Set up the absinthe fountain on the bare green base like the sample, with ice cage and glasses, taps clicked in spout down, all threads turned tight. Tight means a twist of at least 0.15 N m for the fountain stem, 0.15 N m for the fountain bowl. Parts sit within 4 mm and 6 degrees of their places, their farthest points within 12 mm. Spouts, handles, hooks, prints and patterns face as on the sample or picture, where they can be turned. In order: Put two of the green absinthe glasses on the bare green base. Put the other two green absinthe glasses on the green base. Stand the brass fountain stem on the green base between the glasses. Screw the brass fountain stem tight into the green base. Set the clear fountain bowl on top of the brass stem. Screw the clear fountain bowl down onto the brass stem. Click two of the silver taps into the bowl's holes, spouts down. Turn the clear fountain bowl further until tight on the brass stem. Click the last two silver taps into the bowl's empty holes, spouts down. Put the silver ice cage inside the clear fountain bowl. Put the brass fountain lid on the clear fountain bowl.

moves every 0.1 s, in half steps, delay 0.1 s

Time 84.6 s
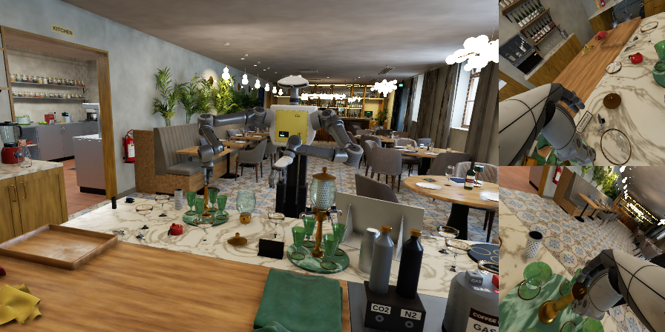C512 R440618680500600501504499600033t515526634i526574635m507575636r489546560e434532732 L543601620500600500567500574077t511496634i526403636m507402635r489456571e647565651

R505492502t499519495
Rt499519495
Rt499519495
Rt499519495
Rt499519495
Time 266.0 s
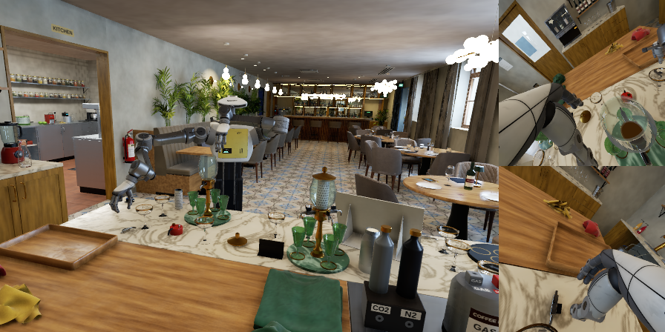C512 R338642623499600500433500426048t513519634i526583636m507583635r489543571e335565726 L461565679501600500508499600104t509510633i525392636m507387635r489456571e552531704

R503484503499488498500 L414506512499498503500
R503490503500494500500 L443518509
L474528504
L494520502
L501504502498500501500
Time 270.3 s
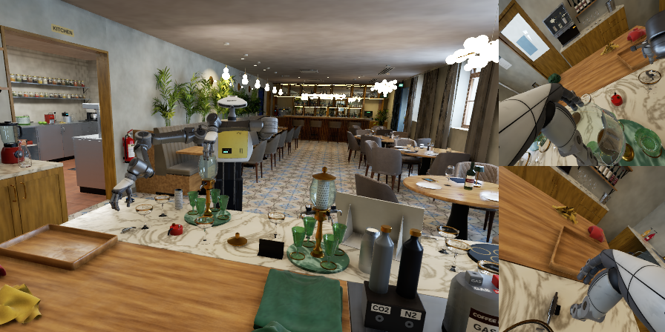C512 R338639623500600500441500419048t513519634i526583636m507583635r489543571e333563728 L443578681500600500506500600093t510504634i526395636m506395635r489456571e535532702

Lt500471500i499515502r500500497
L501496502t500472500i499516501m500517499r500500497
Lt500472500r500500497
Lt500472501r500500497
Lt500471501i499514502m500515500r500499497
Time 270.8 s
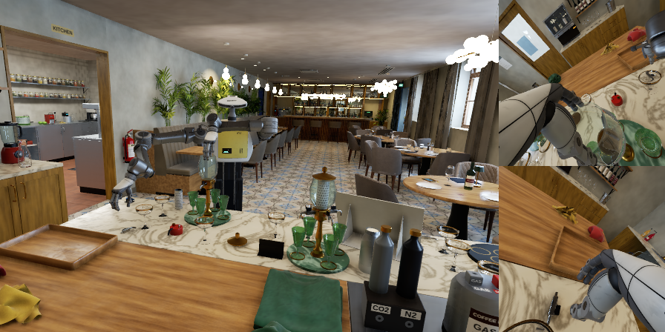C512 R338639623500600500441500419048t513519634i526583636m507583635r489543571e333563728 L443578681500600500506500600090t510502634i526397636m506396635r489456566e535532702

L501496504500508500500t500471501r500499497
L501496504500520500500t500471501r500499497
L501496504503538501500t499471500
L501496504503556501500t499471500r500499498
L501498504501570502500t499471500e555522502
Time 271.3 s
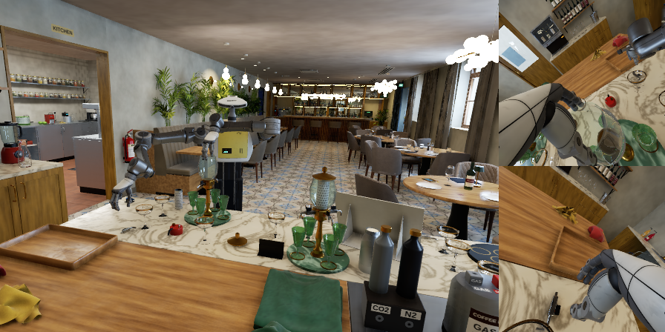C512 R338639623500600500441500419048t513519634i526583636m507583635r489543571e333563728 L443578681500600500527500596090t510502634i526396636m506396636r489455562e539533702

L501498504500580500500t499472500r500499499
L501496504502586499500t499471500r500499499
L501498504503586501500t499472500
L502498506501582502500t499472500
L502496506500576500500t499471500
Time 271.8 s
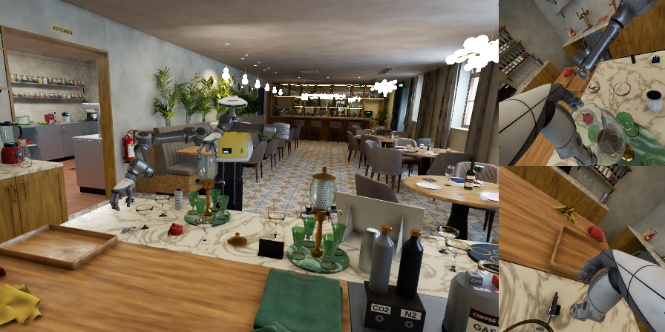C512 R338639623500600500441500419048t513519634i526583636m507583635r489543571e333563728 L444578681499600500586501551090t510502634i526396636m506396636r489454560e553539703

L501496504502562499500t498471500
L501496504500546500500t498471500
L502496506500534500500t498471500
L502496506499528498500t498471500
L501496504499524498500t498471500m501515499
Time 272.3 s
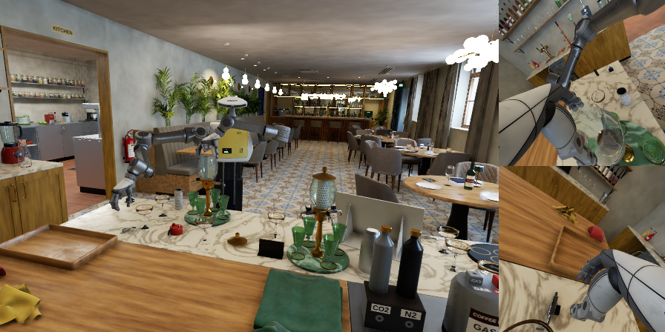C512 R338639623500600500441500419048t513519634i526583636m507583635r489543571e333563728 L444578681499600500600501508090t510502634i525396636m506396636r489454560e554543703

L502496506500524500500t498471500
L504496505500524500500t498471500
L502496506499524498500t497471500
L502496506499524498500t497471500i500514501
L501496504500526500500t497471500
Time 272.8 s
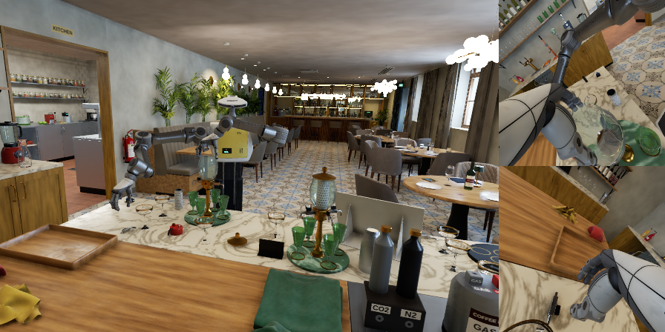C512 R338639623500600500441500419048t513519634i526583636m507583635r489543571e333562728 L444578681499600501599501486090t510502634i524396636m505396636r489454560e550545702

L501498504500496500500t497471500
Lt496471500
L502498499t496471500
Lt496471500
Lt496471500
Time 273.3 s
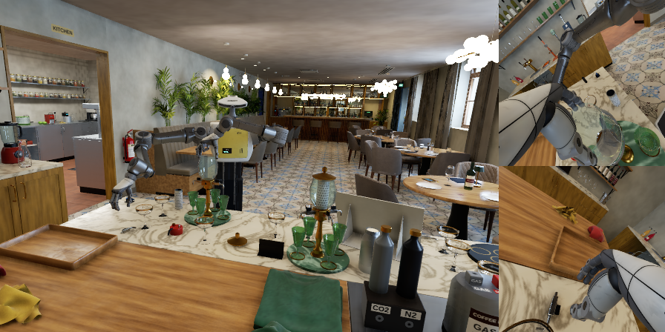C512 R338639623500600500441500419048t513519634i526583636m507583635r489543571e333563728 L444578681499600501599501485089t510502634i527397636m507396635r489454560e550546702

Lt496471500
L501498502499504498500t496471500
L501498502499506498500t496471500
L503498501498514501500t496471500
L503498501498522501500t496470500
L503498501499524498500t496471500
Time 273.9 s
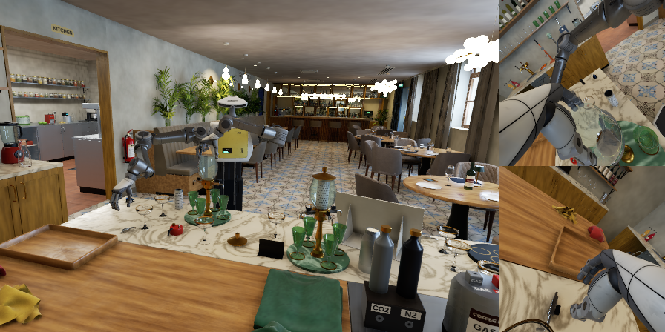C512 R338639623500600500441500419048t513519634i526583636m507583635r489543571e333563728 L444578682498600501598502479089t510502634i525397636m505396635r489454560e549546702

L501498502500498500500t496471500
Lt496471500
Lt496471500i499512501
Lt495471500
Lt495471500
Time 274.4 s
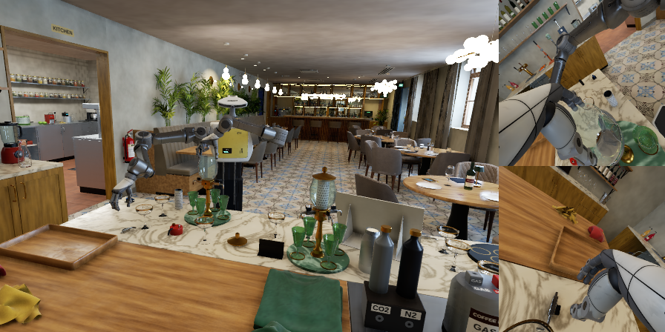C512 R338639623499600500441500419048t513519634i526583636m507583635r489543571e333563728 L444578682499600501598502479089t510502634i527398636m506396635r489454560e549547702

Lt496475501i498510502m501513500
Lt498490501i499504501m501505500
Lt500501500i501500500m500499500
Li500499500
Lm500499500
Lt500499500i500499500m500499500
Lt500501500i500498500m500498500
Lt499505499i500494499m500493500r500501502
Lt499506499i499494499r500501506
Lt499504500i498495499r500501506
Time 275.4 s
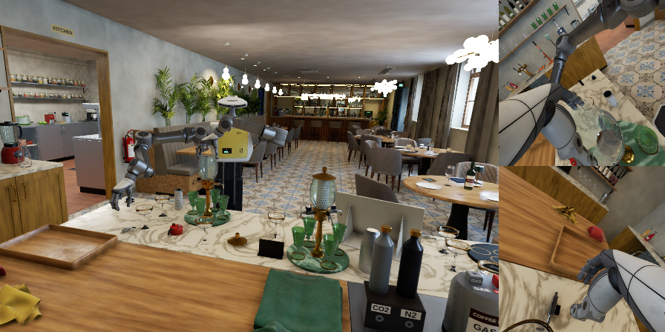C512 R338639623500600500441500419048t513519634i526583636m507583635r489543571e333563728 L444578682499600501598502478101t509508633i528392636m506390636r489454561e549547702

Lt500501500r500501506
Lr500501505
Lr500502505
hold
Li500499500
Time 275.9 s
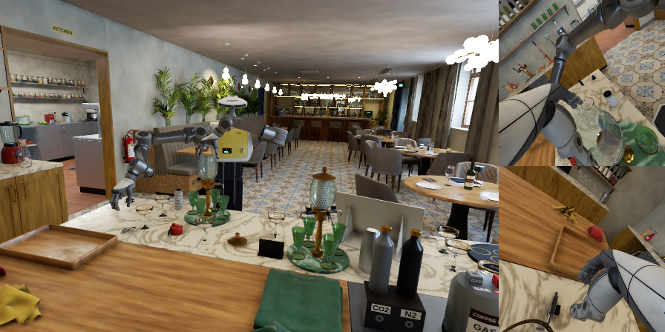C512 R338639623500600500441500419048t513519634i526583636m507583635r489543571e333563728 L444578682499600501598502478104t509510633i526388635m506388635r489456570e549547702

hold
hold
L503482503
L503464503500496500500
L501450504500478500500
L501444504500458500500
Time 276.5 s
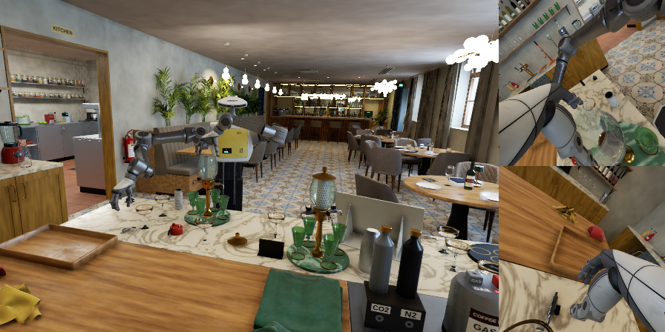C512 R338639623500600500441500419048t513519634i526583636m507583635r489543571e333563728 L444573681499600501598501481104t509510633i526389635m506388635r489457571e549545702

L501446504499444498500
L502452506499436498500
L501456504498436501500
L501458504500442500500
L501464504500456500500e492450512
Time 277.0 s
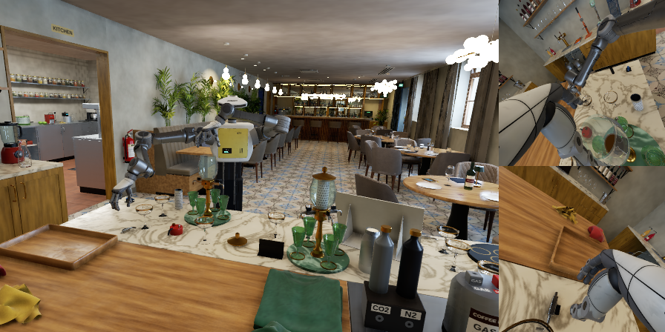C512 R338639623500600500441500419048t513519634i526583636m507583635r489543571e333563728 L444560682500600500594500535104t509510633i526389635m506388635r489457571e553530705

L501470504500470500500
L501484504500486500500
hold
L503498501500500500500
hold
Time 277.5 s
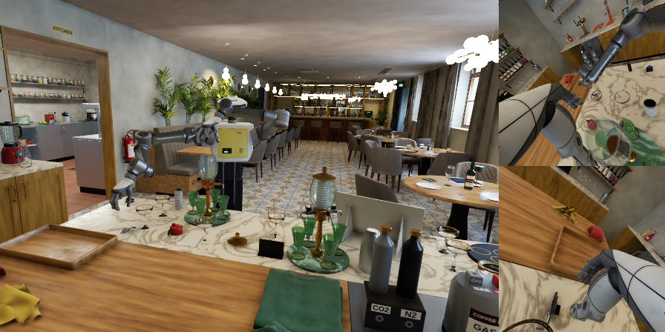C512 R338639623500600500441500419048t513519634i526583636m507583635r489543571e333563728 L444555682500600500585500552104t509510633i526389635m506388635r489457571e553521707

B500499500
B496492500
B489480500
B483468501
B479459501
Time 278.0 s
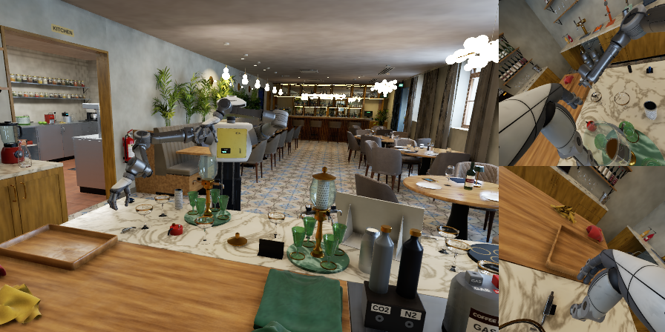C512 R333638624499600500441500419048t513519634i526583636m507583635r489543571e329563729 L439555683499600500585500552104t509510633i526389635m506388635r489457571e548521708

B476455501
L499500503 B477457500
B481464500
B487476500
B494490501
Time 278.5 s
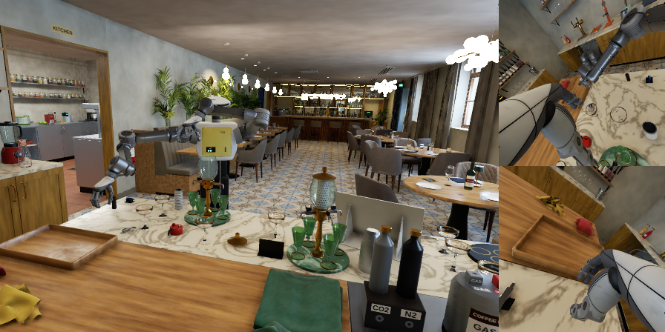C512 R308639631500600500441500419048t513519634i526583636m507583635r489543571e305563736 L414555690501600500585500552104t509510633i526389635m506388635r489457571e525521716

hold
hold
hold
hold
hold
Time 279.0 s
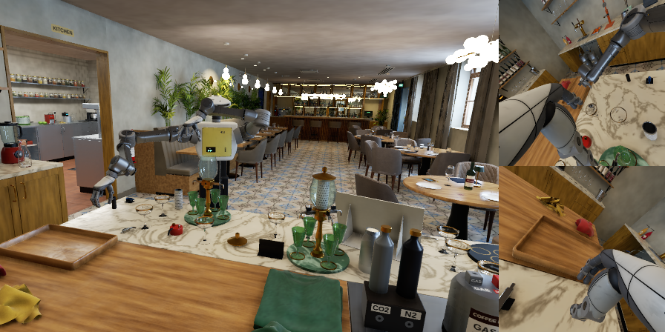C512 R308639631499600500441500419048t513519634i526583636m507583635r489543571e303563736 L414555690500600500585500553104t509510633i526389635m506388635r489457571e522521717

hold
hold
hold
hold
hold
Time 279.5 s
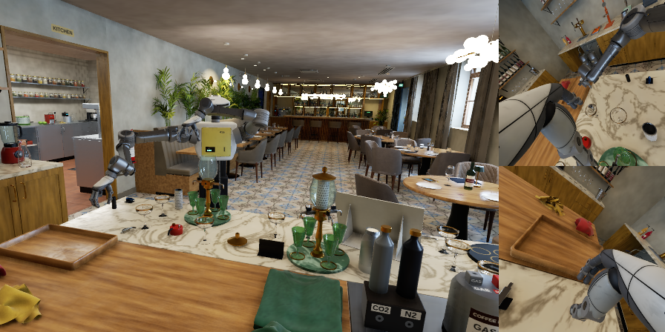C512 R308639631499600500441500419048t513519634i526583636m507583635r489543571e302563737 L413555691500600500585500552104t509510633i526389635m506388635r489457571e522521717

R499506503e502514495 L500506504e495510498
R500520504e502528495 L500520504e495524498
R503534503e502542495 L503536503e497540497
R503544501e504550494 L503548501e499548496
R501546502e504550494 L503546501e497546497
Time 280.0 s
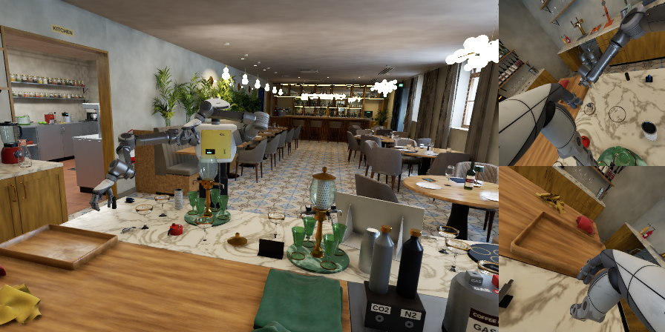C512 R307645631500600500441500419048t513519634i526583636m507583635r489543571e303567736 L413561691500600500585500552104t509510633i526389635m506388635r489457571e522526717

R501538504e502544495 L501538504e495542498
R501534504e502544495 L502536506e496542500
R501536504e502546495 L502538506e496544500
R501540504e502550495 L503540503e495546498
R503536501e502546495 L503536501e495542498
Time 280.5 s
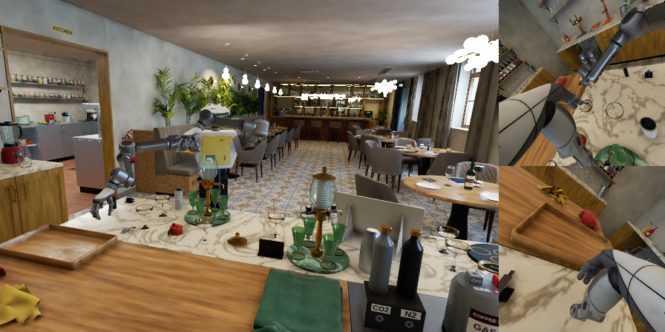C512 R307657631500600500441500419048t513519634i526583636m507583635r489543571e303579736 L413573691500600500585500552104t509510633i526389635m506388635r489457571e522538717

R503522501e502536495 L501524502e494532500
hold
hold
hold
R501500504
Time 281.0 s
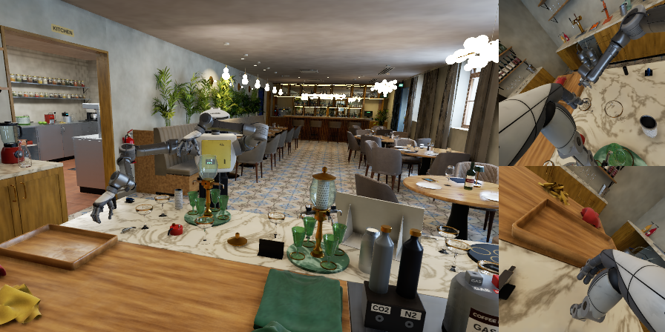C512 R307661631499600500441500419048t513519634i526583636m507583635r489543571e302585737 L413578691500600500585500552104t509510633i526389635m506388635r489457571e522544717

hold
R501494502500496500500t500498500i500502500m500502500
R501478502500486500500
R503462503500474500500
R507450502500458500500
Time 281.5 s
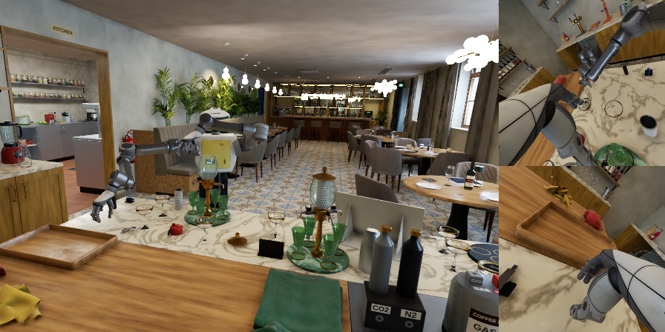C512 R307659631499600500447500415051t513517634i526584636m507585636r489543571e302584737 L413578691500600500585500552104t509510633i526389635m506388635r489457571e522544717

R513444501500444500500
R523448498499438498500
R533460496499434498500
R541474495500432500500
R545486493500432500500
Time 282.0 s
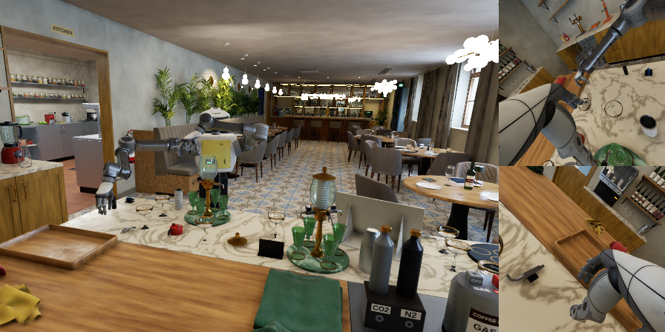C512 R313647630499600500500500400052t513517634i526584636m507585636r489543571e300574741 L413578691500600500585500552104t509510633i526389635m506388635r489457571e522544717

R546494493499434498500
R547500494500434500500
R549506494500432500500
R551512493500432500500
R551518493502432499500
